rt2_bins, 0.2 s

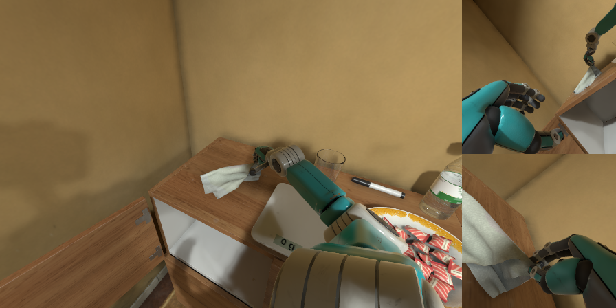R 267 -548 866, 30 -29 -91, 68 -61 41, 0, tips 8 31 79, 14 38 82, 2 39 82, -8 34 81, -18 36 72. L 290 -9 860, 8 -82 -56, -26 52 -81, 34, tips 10 -9 82, 14 -53 83, 2 -53 83, -8 -54 80, -18 -55 72. Head -60 33. Camera 90 -79 1224, 42 -73 -55, -87 -50 0

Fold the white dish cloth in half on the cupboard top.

0 131 125 125 116 115 131 255 128 128 128 128 128 128 128 128 128 128 128 128 128 128 128 128 128 128 128 128 128 116 128 128 128 128 128 128 128 128 128 128 128 128 128 128 128 128 128
